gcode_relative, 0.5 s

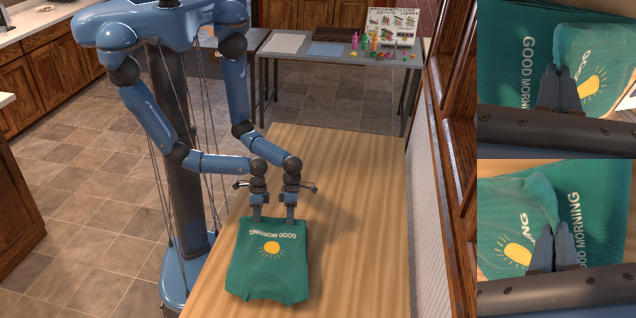R 432 97 929, 18 -15 -97, -76 61 -23, 7. L 512 199 928, 32 -25 -91, 71 -57 41, 4. Base. Camera 1400 -484 2034, -72 38 -58, 49 87 -4

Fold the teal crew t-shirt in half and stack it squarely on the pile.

T1 G91 G1 X-21.1 Y17.2 Z-15.3 A0.9 B1.5 C0.5 S7.8
T2 G91 G1 X-21.2 Y17.7 Z-15.6 A0.2 B0.7 C0.0 S1.1
